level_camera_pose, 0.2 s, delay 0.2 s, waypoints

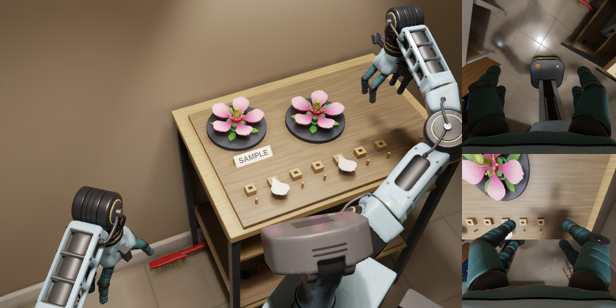R 393 928 1003, -1 100 0, 92 1 38, 69, tips 19 -43 131, 19 43 131, -19 42 131, -19 -42 131. L -239 944 492, 0 100 0, 61 0 79, 112, tips 19 66 131, 19 -66 131, -19 -66 131, -19 66 131. Base. Camera 1132, -1 76 65, 100 1 0
R598732501499600500592501538069t500500500i500500500m500500500r500500500 L440736373500600500561500579112t500500500i500500500m500500500r500500500 B500500500

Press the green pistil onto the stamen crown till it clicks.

R602732500500600501592500538070t500501500
